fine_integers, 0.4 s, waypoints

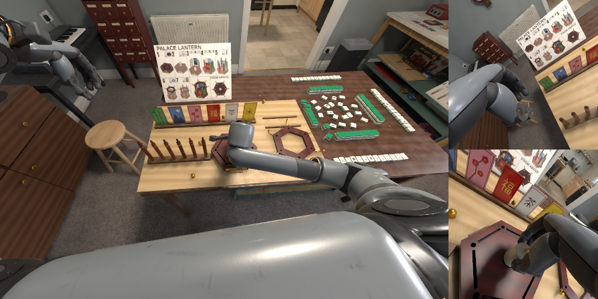R 492 -110 105, 1 0 -100, 97 -26 1, 31, tips 18 22 124, 25 69 125, 6 69 125, -14 43 56. L 500 281 406, 0 0 -100, -100 0 0, 24, tips 17 -27 124, 25 -67 124, 6 -67 124, -13 -40 67. Base. Head -8 58. Camera 119 -10 647, 53 -8 -84, -14 -99 0
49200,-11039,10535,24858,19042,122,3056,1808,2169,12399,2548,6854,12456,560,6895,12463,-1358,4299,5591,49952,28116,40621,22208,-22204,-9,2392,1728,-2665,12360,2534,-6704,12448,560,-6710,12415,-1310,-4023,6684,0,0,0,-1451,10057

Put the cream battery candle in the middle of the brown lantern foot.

49223,-11022,9460,24851,19050,130,1561,1908,3690,12087,2452,6107,12287,560,6190,12251,-1342,4255,5628,49931,28104,40641,22210,-22207,-6,2403,1717,-2744,12287,2518,-6727,12452,560,-6730,12423,-1309,-4020,6620,-26,0,-2,-1451,10057
